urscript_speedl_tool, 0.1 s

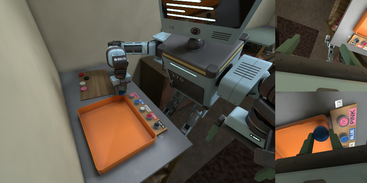R -89 528 611, -1 100 1, 87 1 49, 41. L 253 329 144, 0 100 -1, -62 1 78, 110. Base. Camera 628, 2 65 76, 100 -3 0

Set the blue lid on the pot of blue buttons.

speedl(in_tool([-0.144, 0.162, 0.019, 0.00, 0.00, 0.00]), a=5) # right
rq_move(184) # right
speedl(in_tool([0.000, 0.000, 0.000, 0.00, 0.00, 0.00]), a=5) # left
rq_move(0) # left
set_base([0.000, 0.000, 0.00])
